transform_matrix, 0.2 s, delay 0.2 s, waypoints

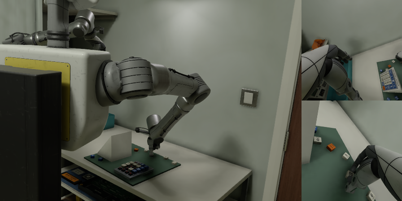R 720 -110 21, 0 0 -100, 98 20 0, 4, tips 17 36 122, 18 66 124, 7 47 80, -10 43 72. L 591 159 493, 0 0 -100, -100 0 0, 104, tips 9 10 133, 25 -112 135, 6 -113 135, -11 -113 131. Base. Camera -667 -537 621, 93 30 -20, 32 -94 7
right matrix: -0.197 0.980 -0.004 0.720 0.980 0.197 -0.003 -0.110 -0.002 -0.004 -1.000 0.021; gripper: 0.004; thumb: 0.017 0.036 0.122; index: 0.018 0.066 0.124; middle: 0.007 0.047 0.080; ring: -0.010 0.043 0.072
left matrix: 0.000 -1.000 -0.002 0.591 -1.000 0.000 0.001 0.159 -0.001 0.002 -1.000 0.493; gripper: 0.104; thumb: 0.009 0.010 0.133; index: 0.025 -0.112 0.135; middle: 0.006 -0.113 0.135; ring: -0.011 -0.113 0.131
base: 0.000 0.000 0.000

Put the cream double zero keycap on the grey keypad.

right matrix: -0.189 0.982 -0.003 0.708 0.982 0.189 0.001 -0.108 0.002 -0.003 -1.000 0.030; gripper: 0.000; thumb: 0.017 0.040 0.120; index: 0.019 0.061 0.122; middle: 0.007 0.047 0.074; ring: -0.010 0.044 0.067
left matrix: 0.000 -1.000 -0.001 0.590 -1.000 0.000 0.001 0.159 -0.001 0.001 -1.000 0.493
